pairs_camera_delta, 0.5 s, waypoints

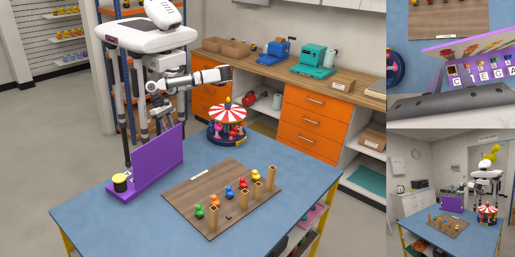R -120 -1 1511, 36 91 21, -63 40 -66, 38. Base. Camera 1846, 0 -86 -52

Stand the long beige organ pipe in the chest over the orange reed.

position x=+91 y=-44 z=-76 rotation rx=+2.6 ry=+0.8 rz=+3.3 | base forward=+0 left=+0 turn_left=+0.0
